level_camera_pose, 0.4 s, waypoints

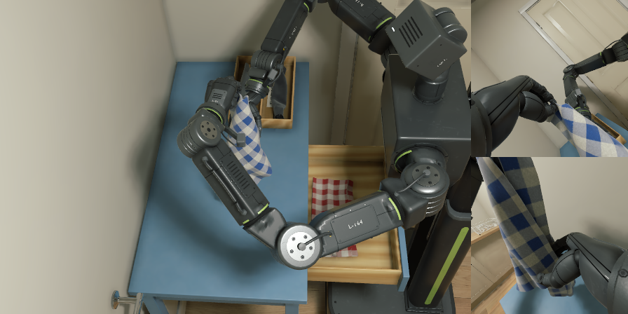R -51 1086 891, 21 55 -81, -97 0 -25, 34, tips 13 16 104, 18 62 105, 4 63 105, -10 63 102, -23 65 92. L -71 908 870, 20 74 64, -23 67 -71, 0, tips 13 -38 102, 18 -48 105, 3 -47 104, -11 -43 102, -23 -45 92. Base. Camera 2154, -6 79 60, 100 8 0
R487772473521555419403500475034t500500500i500500500m500500500r500500500l500500500 L482727468520574564477567429000t500500500i500500500m500500500r500500500l500500500 B500500500

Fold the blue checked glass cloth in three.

R487775473521555419403500475034 Lt502489495i499509497m500501500
